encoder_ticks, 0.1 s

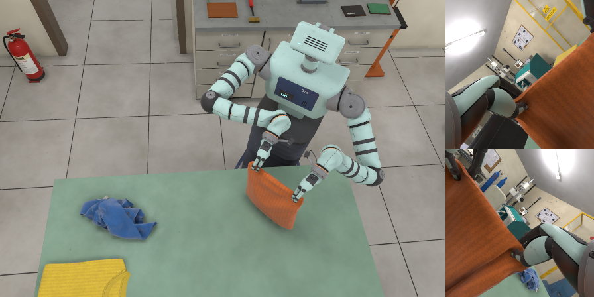R joints 88 31 -66 117 78 -136 143, 480 13 1139, 44 -2 -90, 90 -3 44, 2, tips 15 36 102, 17 51 106, 2 50 105. L joints 44 50 -16 127 61 -97 72, 522 195 1152, 46 -9 -88, -87 16 -47, 2, tips 13 -35 103, 18 -48 105, 5 -50 106. Torso joints 300. Base. Camera 1073 111 2289, -45 -20 -87, -49 87 6
3050,2398,1291,3383,2939,501,3675,2,15,36,102,17,51,106,2,50,105,2549,2618,1860,3496,2747,945,2864,2,13,-35,103,18,-48,105,5,-50,106,300,0,0,2048

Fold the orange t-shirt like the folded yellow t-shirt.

3052,2415,1304,3381,2892,541,3620,0,18,66,83,16,23,91,4,38,99,2570,2608,1845,3522,2731,861,2949,0,19,-67,83,16,-23,92,4,-35,98,300,0,0,2048
